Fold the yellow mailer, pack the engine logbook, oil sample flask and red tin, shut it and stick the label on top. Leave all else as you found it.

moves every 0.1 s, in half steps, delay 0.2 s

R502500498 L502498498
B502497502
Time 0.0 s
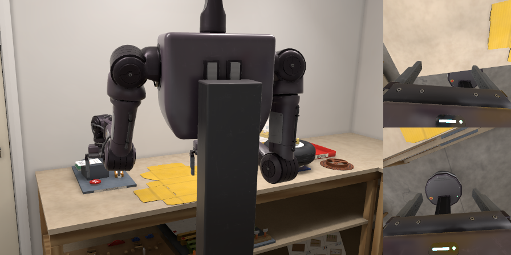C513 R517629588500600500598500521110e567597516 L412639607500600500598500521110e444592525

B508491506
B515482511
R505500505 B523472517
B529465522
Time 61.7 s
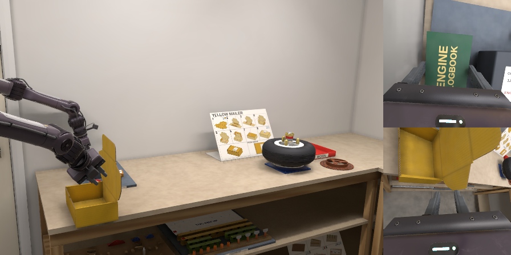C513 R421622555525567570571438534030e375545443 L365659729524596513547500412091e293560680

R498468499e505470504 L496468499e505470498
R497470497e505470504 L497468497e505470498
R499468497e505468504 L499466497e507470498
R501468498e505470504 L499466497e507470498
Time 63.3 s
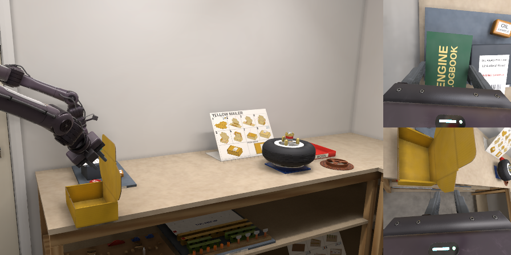C513 R422609555525567570571438534030e376528444 L366646720524597511537501407091e291545680

L510496397499536504500
L511498399499536504500
L511498399499534504500e511498500
L509496398499534502500e517498500
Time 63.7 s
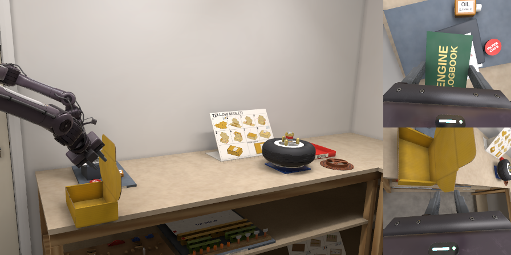C513 R422609555525567570571438534030e376528444 L368645698523597504510502401091e287544681

L509496398499534502500
L509498398497534501500
L509498398498536499500
L510496401498534499500
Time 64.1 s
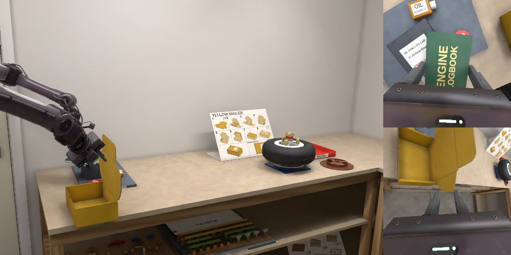C513 R422609555525567570571438534030e376528444 L371645675521598498484501401091e289544681

L508496400498534499500
L511498399498536499500e540510492
L513498400498534499500e547508490
L520498403499534497500
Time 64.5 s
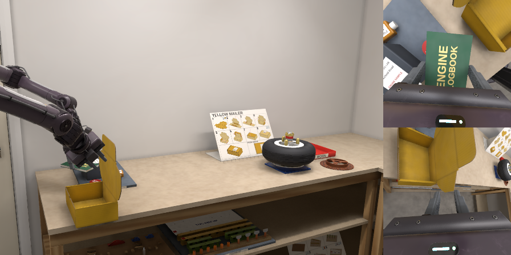C513 R422609555525567570571438534030e376528444 L374645653520598491458500409091e294546680

L526502405499534497500
L536502407497534497500
L541502411497534497500
L545504412498534495500
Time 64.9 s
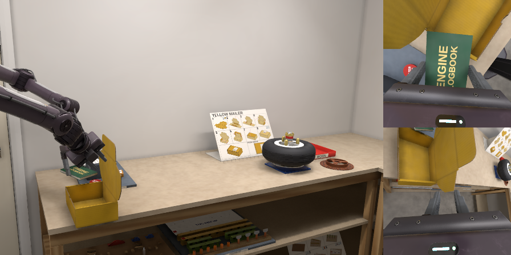C513 R422609555525567570571438534030e376528444 L380645632518597485436500424091e304549677

L546504413498534495500
L546504413498534495500e574508453
L546502415498534493500
L535500436498526493500
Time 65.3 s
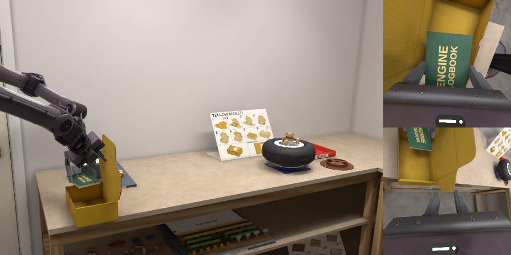C513 R422609555525567570571438534030e376528444 L390647612516596478418501443091e319554669

L513500471
hold
R494498504500500500500
hold
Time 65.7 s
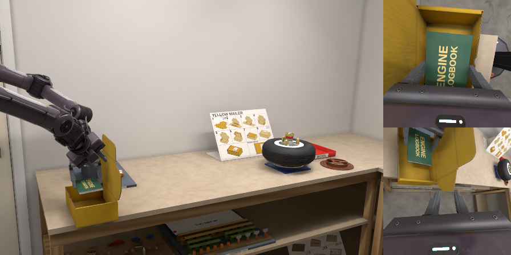C513 R422609554525567570571438534030e376528444 L397647600516596476410504456091e330555661

hold
hold
hold
L497498501
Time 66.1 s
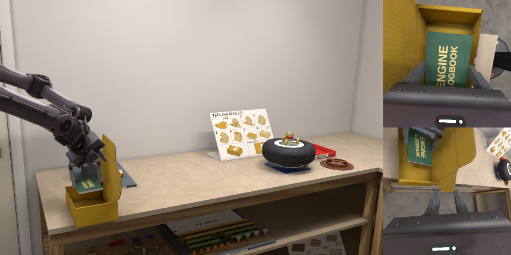C513 R422609555525567570571438534030e376528444 L396647601516596475410504456091e330555661

L497498503
hold
hold
L499532502499502502500
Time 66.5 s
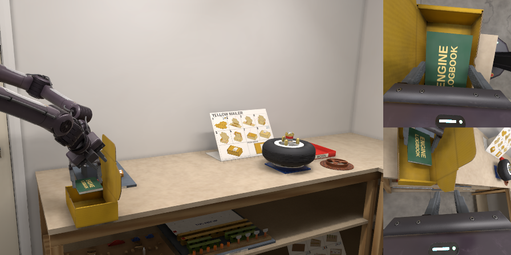C513 R422609555525567570571438534030e376528444 L397647601516596475410504456091e330555661

R498498499 L499566502500500504500
L500578500500500504500
L502574501501500503500
L499568502501500503500
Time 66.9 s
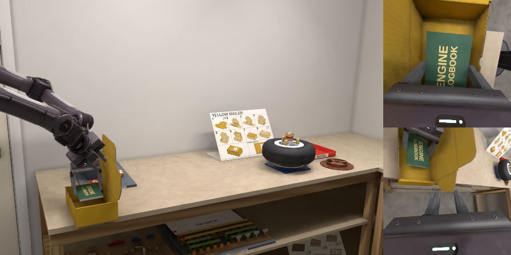C513 R422609555525567570571438534030e376528444 L397657601514596475410502456091e331558658

L497556503499500502511
L497532503
hold
L497498501
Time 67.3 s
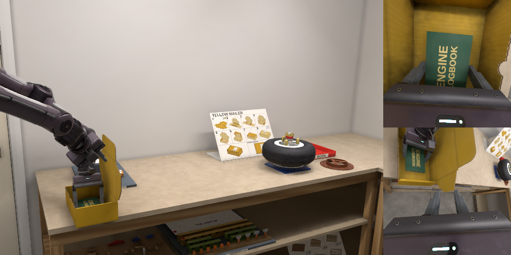C513 R422609555525567570571438534030e376528444 L397671601511596475410499457091e333565650

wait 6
L496498500
hold
L496498500
hold
